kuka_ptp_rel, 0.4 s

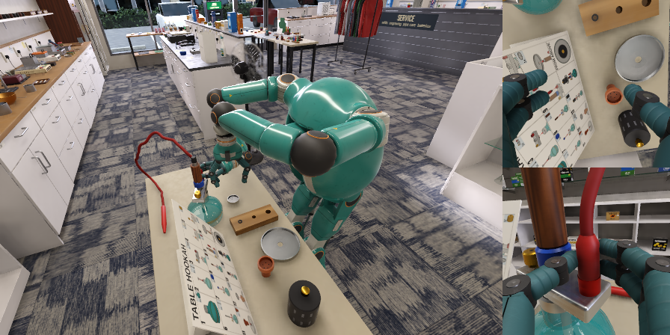R joints 93 45 -137 118 -41 -102 -127, 502 -153 205, 96 26 7, 26 -97 0, 15, tips 0 -14 145, 12 18 146, -12 17 146. L joints 107 51 -75 104 -79 89 -123, 442 76 314, 1 1 -100, -95 32 -1, 74, tips 0 46 146, 12 -45 146, -12 -45 147. Torso joints 463. Base. Camera 614 698 818, -30 -76 -58, -92 40 -4

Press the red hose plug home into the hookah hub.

R: PTP_REL {A1 0.08, A2 0.37, A3 0.35, A4 0.09, A5 -0.21, A6 0.25, A7 -0.30}
R: GRIP(0.1)
L: PTP_REL {A1 0.31, A2 0.10, A3 0.15, A4 0.05, A5 0.09, A6 0.18, A7 0.07}
L: GRIP(74.6)
SET_torso({t1 -1.2})
